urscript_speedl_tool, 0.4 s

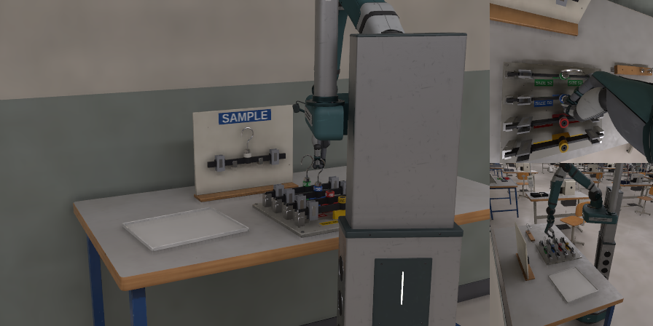R 222 444 1839, -17 80 -58, 22 60 77, 0, tips 13 43 123, 20 49 125, 4 50 123. Base. Camera 593, 0 23 97, 100 1 0

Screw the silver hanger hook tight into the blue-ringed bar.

speedl(in_tool([0.002, -0.001, -0.001, -0.02, 0.10, 0.12]), a=5)
rq_move(254)
set_thumb([0.001, 0.002, 0.000])
set_index([0.000, 0.000, 0.000])
set_middle([0.000, 0.000, 0.000])
set_base([0.000, 0.000, 0.000])
